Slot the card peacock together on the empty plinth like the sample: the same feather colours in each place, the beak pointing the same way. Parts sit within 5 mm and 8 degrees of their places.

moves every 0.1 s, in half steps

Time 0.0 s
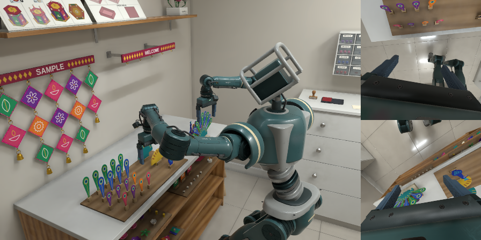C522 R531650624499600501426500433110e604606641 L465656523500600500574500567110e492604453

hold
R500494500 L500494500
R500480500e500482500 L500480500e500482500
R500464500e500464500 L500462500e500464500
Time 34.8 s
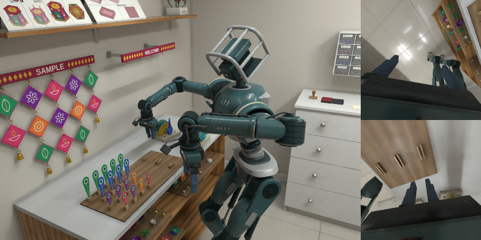C522 R450682632509598517419497559024e495614681 L504642455499600500481500598110e578589442

R509510390503496495500e438502429
R509510393503498495500e443506425
R506506393505496496500e447504417
R506506390505496496500e450504409
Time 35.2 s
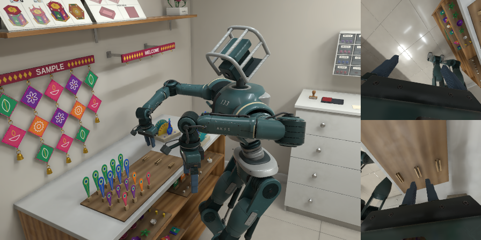C522 R452684609511597520417498556024e483615665 L504642455499600500481500598110e578589442

R508508391505496496500
R506508393506496495500
R505506391508494494500
R505504391508494494500
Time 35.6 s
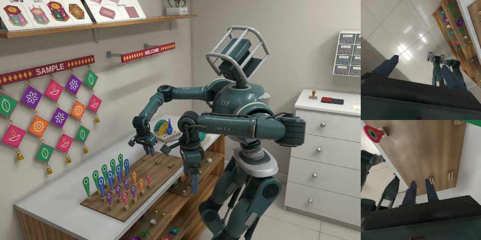C522 R453685589514596525416498554024e474617643 L504642455499600500481500598110e578589442

R505502391508492494500
R503502395509492492500
R503500398511492491500
R502502409511492491500
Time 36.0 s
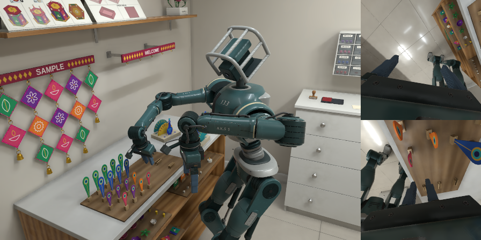C522 R454685564519592534413500549024e474620617 L504642455499600500481500598110e578589442

R501512438509492495500
R499522467506496498500
R498518488
hold
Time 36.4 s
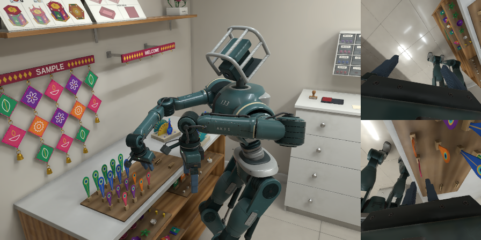C522 R454688557520590538411500546024e477623602 L504642455499600500481500598110e578589442

hold
hold
hold
R495520497500502500500
R492540493500504503500
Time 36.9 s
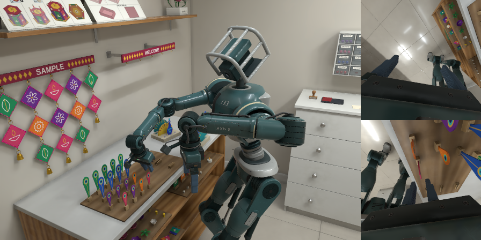C522 R454691557520591537412500547024e478624602 L504642455499600500481500598110e578589442

R496548495
R499540498
R500530500
R499520498
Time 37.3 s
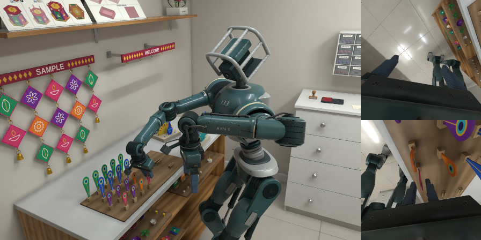C522 R453699557519591537412499548024e479628599 L504642455499600500481500598110e578589442

R500512500
hold
hold
hold
R499500498500500500476
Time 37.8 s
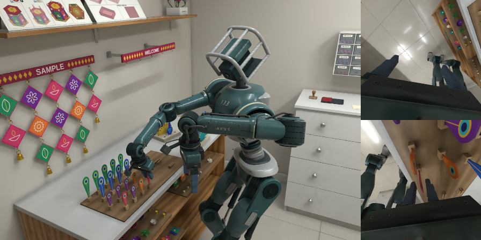C522 R453700557519591537412499548024e480629599 L504642455499600500481500598110e578589442

hold
hold
hold
hold
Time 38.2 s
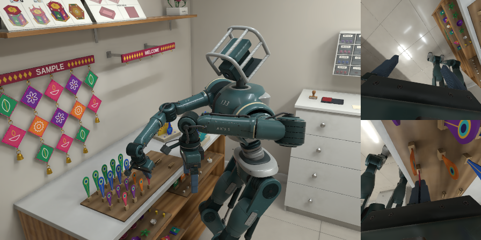C522 R453700556519591537412499548002e480629599 L504642455499600500481500598110e578589442

hold
hold
hold
R500476500
R500452503
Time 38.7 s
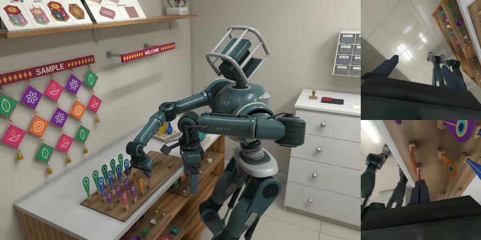C522 R453698556519591537412499548001e479629599 L504642455499600500481500598110e578589442

R500440513498502501500
R500446528494502505500
R498462558488504510500
R498480587482506512500
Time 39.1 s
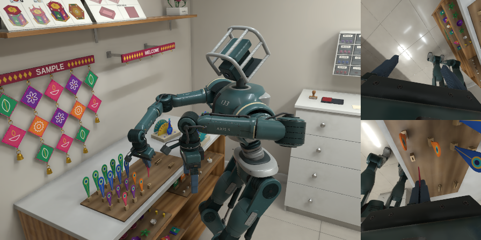C522 R453687565515594531413497550001e475621612 L504642455499600500481500598110e578589442

R500488602480506513500
R501488607480506513500
R504488604480506513500
R505486606480504513500
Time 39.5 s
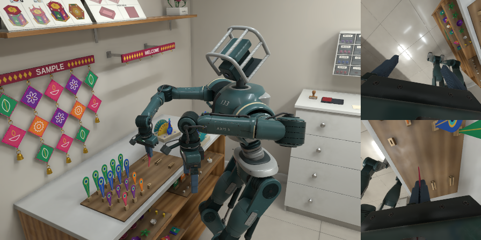C522 R453685587506599516416496554001e475617644 L504642455499600500481500598110e578589442

R505484606482504512500e548484636
R505484606482504512500e560486629
R507484607483506511500e573492623
R508484609484506513500e585498616
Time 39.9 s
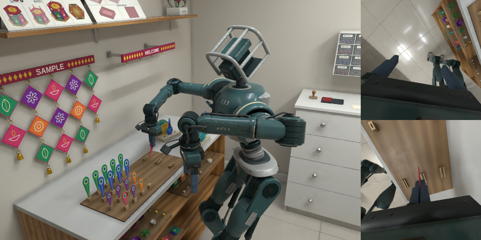C522 R454682607498600504418496556001e487614672 L504642455499600500481500598110e578589442

R508480606486504511500e593496603
R509480608486504511500
R511480607486504508500
R511478607486504508500
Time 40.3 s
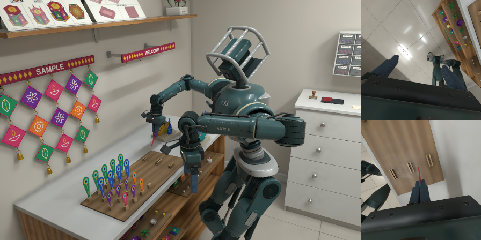C522 R456677632489599492420496560001e508614692 L504642455499600500481500598110e578589442

R511478607488504510500
R513478605488504510500
R514478604486504508500
R514478604486504508500
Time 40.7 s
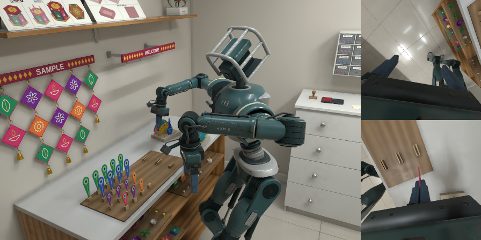C522 R459673651483597484422496562001e531615702 L504642455499600500481500598110e578589442

R517482607489502509500
R517484607489502509500e586508508
R518488606489504509500e571516502
R521492606489504506500
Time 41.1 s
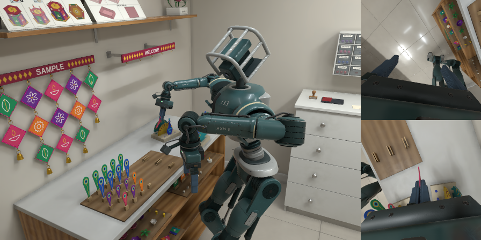C522 R463669677475594475424497564001e549617705 L504642455499600500481500598110e578589442

R524500606489502506500
R525504605491502508500
R528510606491502508500
R531514603492502506500e527514496
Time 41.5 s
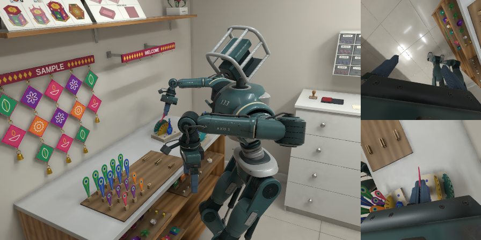C522 R468671699470590468425498566001e559619704 L504642455499600500481500598110e578589442

R536522602492502506500
R536528599492502506500
R539534597494502505500
R539540594495502504500
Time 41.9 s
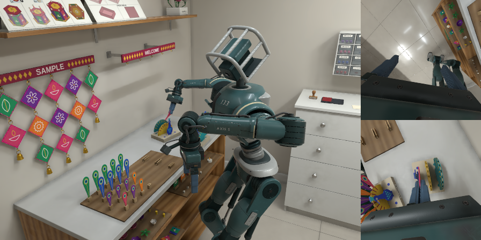C522 R477677720466587464426499567001e562621704 L504642455499600500481500598110e578589442

R541548590497502503500
R542552584497500503500e471514503
R539552574497500503500e466516502
R532550559e467516501
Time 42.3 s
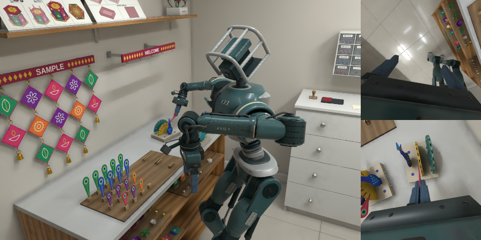C522 R485687737464585462426499567001e556623704 L504642455499600500481500598110e578589442

R517542530e477510500
R499530506e484504500
R493516495500500500500
R496506498
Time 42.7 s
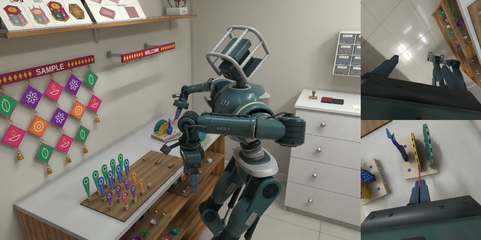C522 R485693738464585462426499567001e552625704 L504642455499600500481500598110e578589442

hold
hold
hold
R499502498
R497504497500502497500
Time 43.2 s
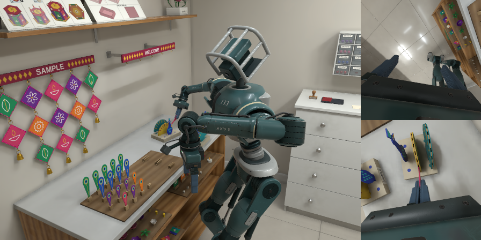C522 R485693738464585462426499567001e552625704 L504642455499600500481500598110e578589442

R493506495499502496500
R493506495
R492506493
R494506492
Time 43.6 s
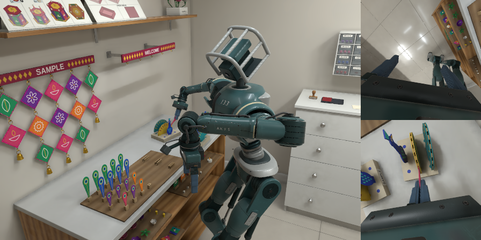C522 R484694737466586462427501568001e551624704 L504642455499600500481500598110e578589442

R494506492
R492506493
R492506493
R494508492
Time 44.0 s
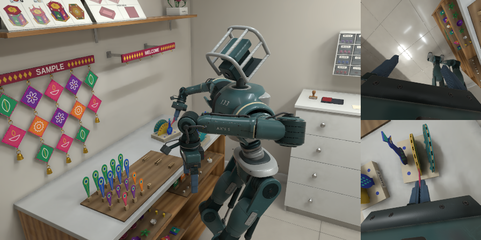C522 R482695736466586462427501568001e550624704 L504642455499600500481500598110e578589442

R494508492
R494506492
R492506493
R496506495
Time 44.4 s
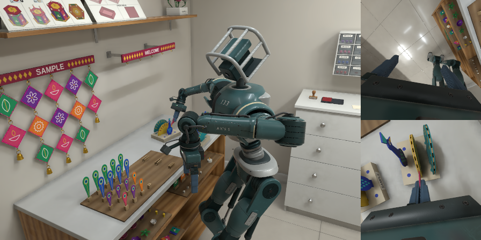C522 R481697734466586462427501568001e550625704 L504642455499600500481500598110e578589442

R497504497500500500523
R499502498
hold
hold
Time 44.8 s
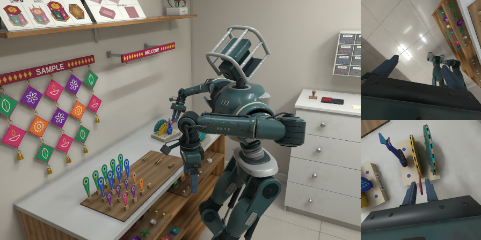C522 R481697734466586462427501568023e550625704 L504642455499600500481500598110e578589442

hold
hold
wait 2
R512484511
R518466519
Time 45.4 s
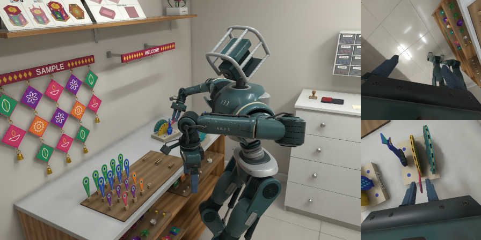C522 R481696735466586462427501568024e550624704 L504642455499600500481500598110e578589442

R506446508503500497500
R485434484506500495500
R470426460511500491500e528486500
R465430441513500487500e524488498
